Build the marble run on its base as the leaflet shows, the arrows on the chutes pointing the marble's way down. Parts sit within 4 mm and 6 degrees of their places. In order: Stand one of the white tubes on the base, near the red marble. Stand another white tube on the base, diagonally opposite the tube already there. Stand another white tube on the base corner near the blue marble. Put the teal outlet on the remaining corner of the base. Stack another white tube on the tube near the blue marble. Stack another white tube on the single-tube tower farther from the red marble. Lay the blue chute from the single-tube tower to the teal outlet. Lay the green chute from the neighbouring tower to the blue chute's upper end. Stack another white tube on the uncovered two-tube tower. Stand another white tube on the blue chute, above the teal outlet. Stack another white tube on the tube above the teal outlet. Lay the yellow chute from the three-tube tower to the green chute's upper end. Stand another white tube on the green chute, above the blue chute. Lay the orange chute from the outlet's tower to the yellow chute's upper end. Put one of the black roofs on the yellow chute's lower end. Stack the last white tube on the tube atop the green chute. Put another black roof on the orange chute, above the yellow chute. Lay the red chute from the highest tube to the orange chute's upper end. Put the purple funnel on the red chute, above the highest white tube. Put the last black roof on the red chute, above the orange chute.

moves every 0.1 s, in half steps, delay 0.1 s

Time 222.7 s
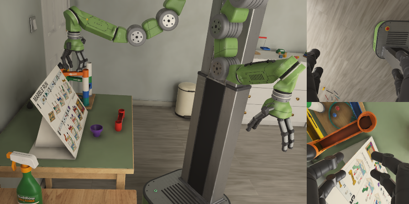C525 R413613585499600500595501468046t519469646i518531647m482531647r482469647e488567595 L616621463500600500444500583126t518574647i518426647m482426647r482574647e586580530

R603568458499480499500
R602568460499480499500
R602568460501480499500
R602568460501482499500
R602568460500484500500
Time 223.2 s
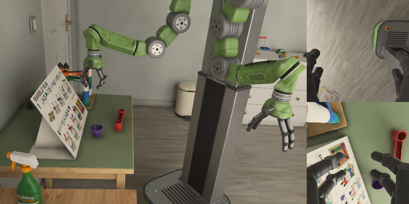C525 R437629575499600500598501483046t519469646i518531647m482531647r482469647e512580595 L616621463500600500444500583126t518574647i518426647m482426647r482574647e586580530

R602568460499486499500
R602566460499488499500
R593562463499490499500
R582556469
R560540476497496500500
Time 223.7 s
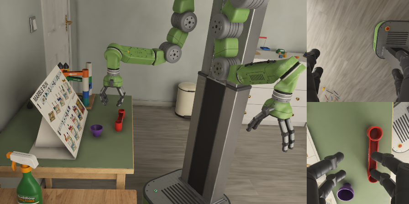C525 R464648563500600501600500497046t519469646i518531647m482531647r482469647e532585600 L616621463500600500444500583126t518574647i518426647m482426647r482574647e586580530

R538524486
R518510495
R506504500
hold
hold
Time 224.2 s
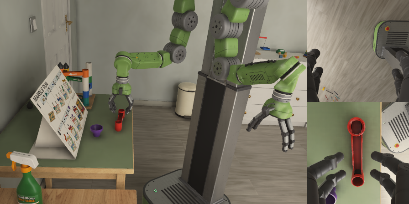C525 R474654560500600500600500498046t519469646i518531647m482531647r482469647e537586603 L616621463500600500444500583126t518574647i518426647m482426647r482574647e586580530

hold
hold
hold
R499498501
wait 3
R500524500t500504500i500496500m500496500r500504500
